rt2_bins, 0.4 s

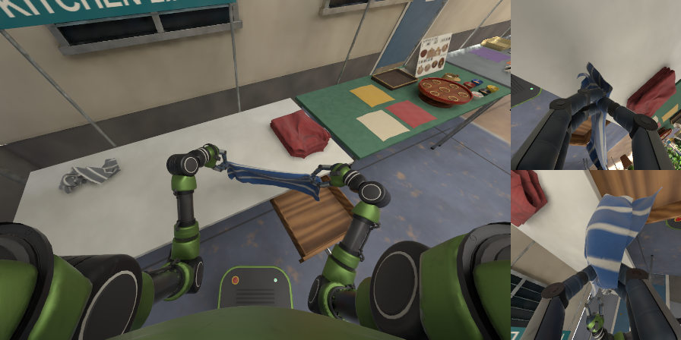R 496 -247 1001, 38 58 -72, -90 7 -42, 0, tips 0 -6 146, 12 7 147, -12 8 147. L 562 140 1002, 31 -31 -90, 85 -33 41, 0, tips 0 10 143, 12 2 145, -12 1 145. Base. Head 0 55. Camera 106 0 1613, 57 0 -82, 0 -100 0

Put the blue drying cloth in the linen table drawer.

0 128 128 128 128 128 128 255 128 128 128 128 128 128 128 128 128 128 128 128 128 128 128 255 128 128 128 128 128 128 128 128 128 101 134 177 128 128
